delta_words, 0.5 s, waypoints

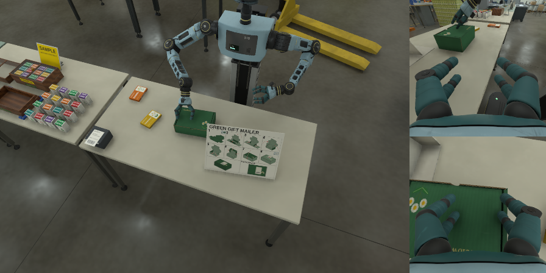R -186 1283 1017, -8 70 -71, -99 1 12, 74, tips 19 -45 131, 19 46 131, -19 46 131, -19 -44 131. L 282 1261 1167, -97 24 -3, -3 0 100, 65, tips 18 40 131, 19 -41 131, -19 -40 131, -19 40 131. Base. Camera 2190, -4 83 56, 100 4 0

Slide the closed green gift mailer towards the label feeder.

R left 68 down 3 near 86 tipnear 4 tipleft 1t500501500i500500500m500506499r500500501 L left 1 near 1 tipaway 0t500500500i500500500m500500500r500500500 B500500500
